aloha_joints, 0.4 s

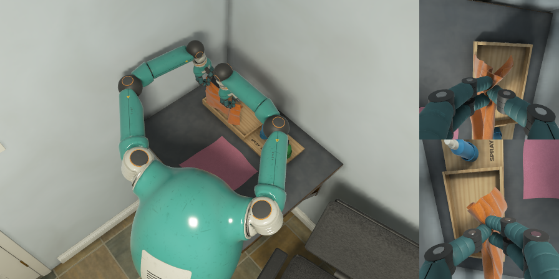R joints 117 17 -68 60 -102 99 93, 565 80 217, 22 -10 -97, -87 42 -24, 0, tips 0 -6 146, 12 4 147, -12 6 147. L joints 105 63 -71 76 -86 82 13, 637 231 217, 22 -10 -97, 88 -40 25, 0, tips 0 6 145, 12 -4 146, -12 -6 146. Torso joints 433. Base. Camera -445 -296 1550, 50 24 -83, 41 -91 -2
[1.840, 1.091, -1.236, 1.331, -1.508, 1.434, 0.231, 0.00, 0.000, 0.006, 0.145, 0.012, -0.004, 0.146, -0.012, -0.006, 0.146, 2.038, 0.291, -1.186, 1.051, -1.774, 1.724, 1.616, 0.00, 0.000, -0.006, 0.146, 0.012, 0.004, 0.147, -0.012, 0.006, 0.147, 0.433, 0.000, 0.000, 0.000]

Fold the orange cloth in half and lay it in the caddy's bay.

[1.777, 1.309, -1.216, 1.583, -1.448, 1.488, 0.259, 0.00, 0.000, -0.014, 0.133, 0.012, 0.012, 0.138, -0.012, 0.008, 0.139, 2.047, 0.191, -1.150, 1.106, -1.708, 1.761, 1.776, 0.00, 0.000, 0.016, 0.133, 0.012, -0.013, 0.138, -0.012, -0.012, 0.138, 0.433, 0.000, 0.000, 0.000]
